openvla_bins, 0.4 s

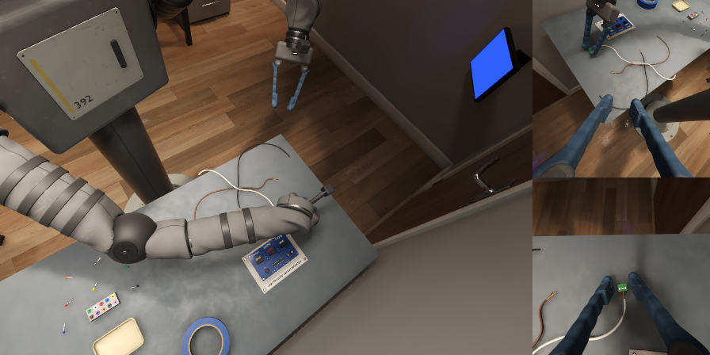R 129 92 815, 28 3 96, 71 67 -22, 26. L 50 -220 775, -19 90 40, -98 -19 -5, 30. Camera 769, 13 -43 -89

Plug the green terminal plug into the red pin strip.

128 128 128 128 128 128 1 128 128 128 128 128 128 62
